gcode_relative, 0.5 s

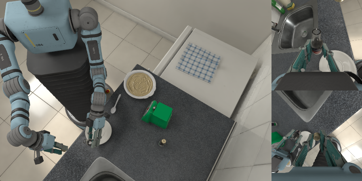R 573 -1 190, 13 33 -94, -3 -94 -34, 20. L 555 132 133, 67 -31 -67, -67 -64 -37, 32. Camera 757 306 1106, -41 8 -91, 18 98 1

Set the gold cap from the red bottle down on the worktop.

T1 G91 G1 X-12.5 Y3.2 Z-88.7 A0.2 B3.4 C-17.6 S0.0
T2 G91 G1 X-44.8 Y101.7 Z-4.6 A6.8 B-4.0 C16.9 S0.0
